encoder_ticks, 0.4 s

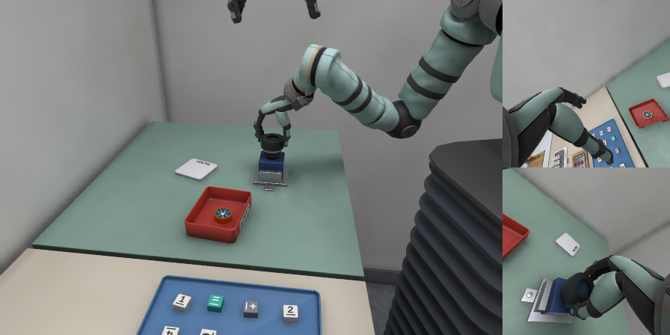R joints 10 20 -2 125 40 -132 96, 413 -325 98, 0 0 -100, 73 -68 0, 46, tips 8 9 104, 19 68 105, 3 67 105. L joints 118 30 -76 93 113 -107 123, 463 -69 396, 0 0 -100, -100 0 0, 81, tips 13 10 103, 18 -89 104, 3 -90 105. Torso joints 288. Base. Camera 558 409 448, -11 -86 -49, -99 13 0
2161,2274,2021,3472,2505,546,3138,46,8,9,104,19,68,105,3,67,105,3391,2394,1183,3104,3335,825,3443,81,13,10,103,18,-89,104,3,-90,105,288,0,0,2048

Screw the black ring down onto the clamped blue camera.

2143,2339,2015,3483,2554,633,3050,31,19,35,99,17,54,103,3,57,103,3389,2394,1184,3104,3333,826,3442,81,13,10,103,18,-89,104,3,-90,105,288,0,0,2048
